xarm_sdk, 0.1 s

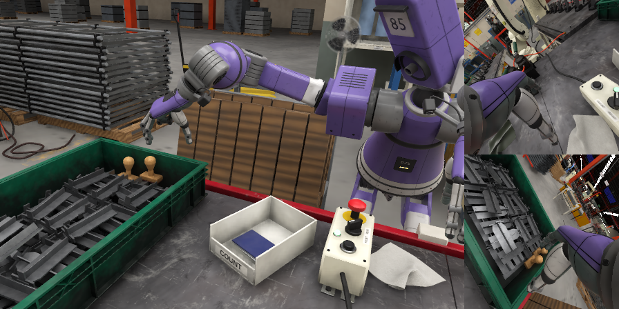R 460 -578 189, -27 -10 -96, 38 -92 -1, 85, tips 15 -4 125, 24 96 126, 7 97 125, -10 41 66. L 520 39 191, 0 0 -100, -100 0 0, 96, tips 15 12 123, 21 -106 124, 4 -106 125, -13 -107 122. Camera 1133 -114 504, -84 -36 -40, -41 91 4
right.set_servo_cartesian([459.8, -578.2, 189.4, -179.3, 16.9, 22.7])
right.set_gripper_position(754)
right.move_thumb(15.0, -3.6, 124.8)
right.move_index(23.6, 96.4, 125.6)
right.move_middle(6.6, 96.9, 125.3)
right.move_ring(-10.1, 40.5, 65.6)
left.set_servo_cartesian([519.8, 39.3, 190.6, 180.0, -0.1, -90.0])
left.set_gripper_position(850)
left.move_thumb(15.1, 12.0, 123.1)
left.move_index(21.1, -105.7, 124.2)
left.move_middle(4.0, -106.3, 125.3)
left.move_ring(-12.5, -106.9, 121.6)

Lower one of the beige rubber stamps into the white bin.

right.set_servo_cartesian([447.2, -625.4, 191.5, -179.9, 17.9, 15.5])
right.set_gripper_position(755)
right.move_thumb(15.0, -3.3, 124.8)
right.move_middle(6.5, 97.3, 125.3)
right.move_ring(-10.0, 40.5, 65.7)
left.set_servo_cartesian([520.0, 39.2, 190.4, 179.9, 0.0, -89.9])
